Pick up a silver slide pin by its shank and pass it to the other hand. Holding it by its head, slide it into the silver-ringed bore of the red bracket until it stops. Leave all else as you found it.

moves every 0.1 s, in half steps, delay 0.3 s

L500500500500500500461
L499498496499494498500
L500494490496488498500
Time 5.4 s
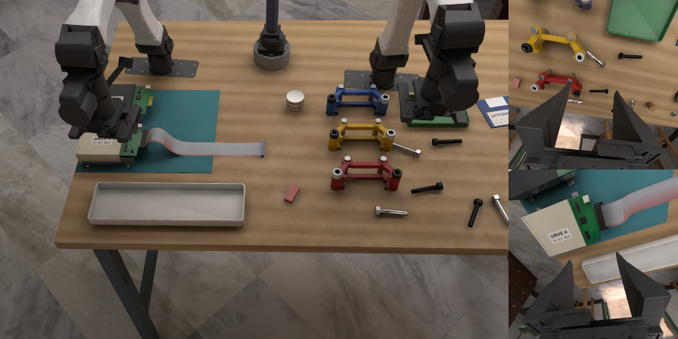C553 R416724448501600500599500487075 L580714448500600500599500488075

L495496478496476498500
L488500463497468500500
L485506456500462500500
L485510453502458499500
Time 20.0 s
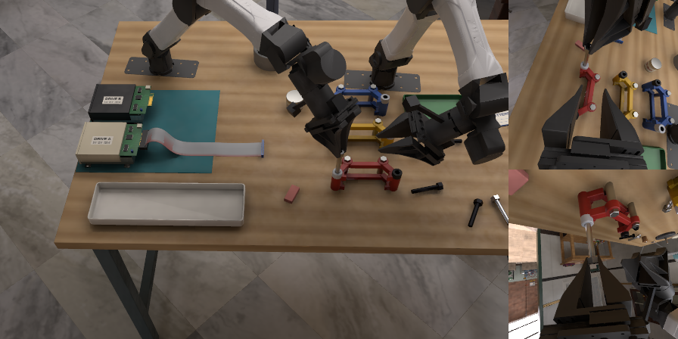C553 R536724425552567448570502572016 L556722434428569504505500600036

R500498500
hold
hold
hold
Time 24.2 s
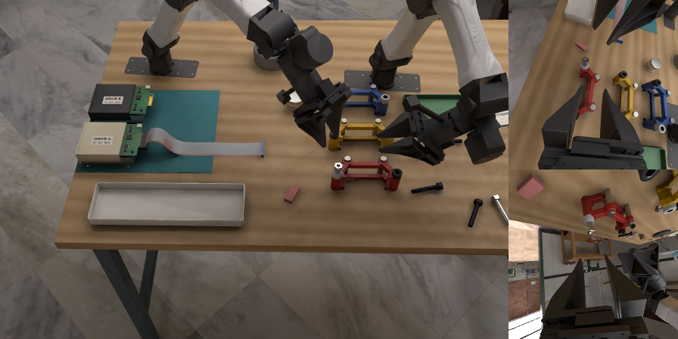C553 R530719431552567447570502572038 L556722434428569503505500600036

hold
hold
hold
hold
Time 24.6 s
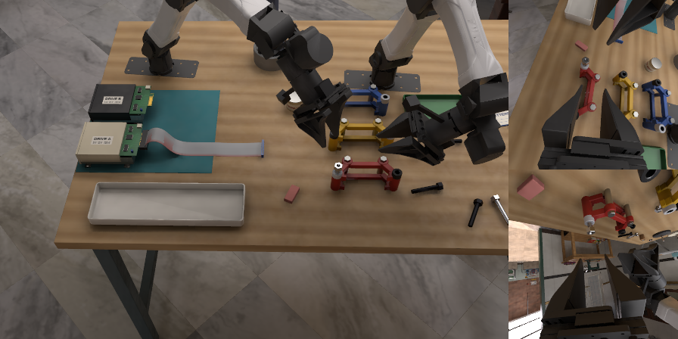C553 R530719431552567447570502571038 L556722434428569503505500600036

hold
hold
hold
hold
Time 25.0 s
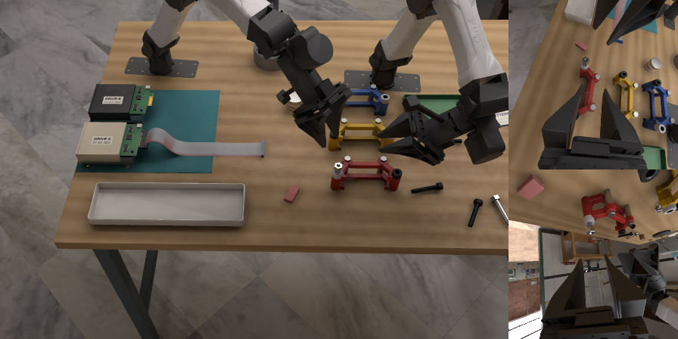C553 R530719431552567447570502571038 L556722434428569503505500600036

done
